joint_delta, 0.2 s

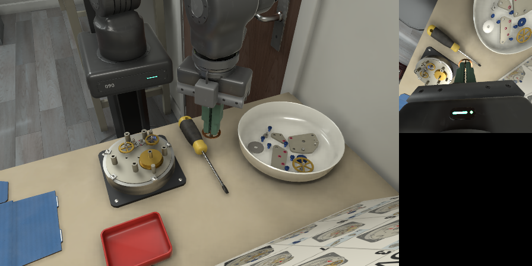R joints -15 40 77 0 63 -122, 596 73 108, 0 0 -100, 69 73 0, 3. Torso joints 460. Camera 975 -101 485, -68 27 -69, 36 93 1

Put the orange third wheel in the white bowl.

R448534446503518550497
